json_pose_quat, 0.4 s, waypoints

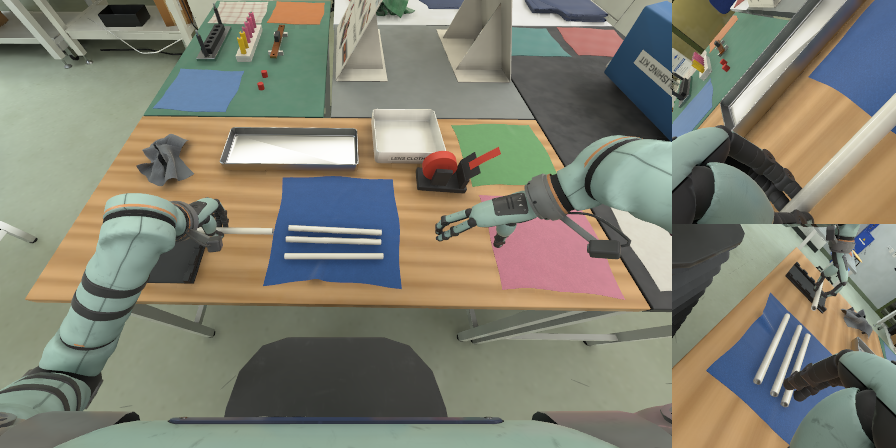R 339 -237 952, 0 0 -100, 17 98 0, 81, tips 13 -10 103, 18 89 104, 3 90 105. L 395 243 887, -1 1 -100, -100 1 1, 9, tips 13 -29 104, 18 -50 105, 4 -51 105. Base. Head 0 52. Camera 133 0 1348, 51 0 -86, 0 -100 0
{"right": {"position": [0.339, -0.237, 0.952], "rotation": [0.000, 0.087, 0.996, -0.001], "gripper": 0.081, "thumb": [0.013, -0.010, 0.103], "index": [0.018, 0.089, 0.104], "middle": [0.003, 0.090, 0.105]}, "left": {"position": [0.395, 0.243, 0.887], "rotation": [0.001, 0.704, -0.710, -0.005], "gripper": 0.009, "thumb": [0.013, -0.029, 0.104], "index": [0.018, -0.050, 0.105], "middle": [0.004, -0.051, 0.105]}, "base": [0.000, 0.000, 0.000], "head": [-0.001, 0.900]}

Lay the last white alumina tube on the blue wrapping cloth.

{"right": {"position": [0.339, -0.238, 0.952]}, "left": {"position": [0.409, 0.152, 0.888], "rotation": [0.002, 0.703, -0.711, -0.002], "gripper": 0.000, "thumb": [0.015, -0.045, 0.098], "index": [0.017, -0.040, 0.101], "middle": [0.004, -0.046, 0.103]}}
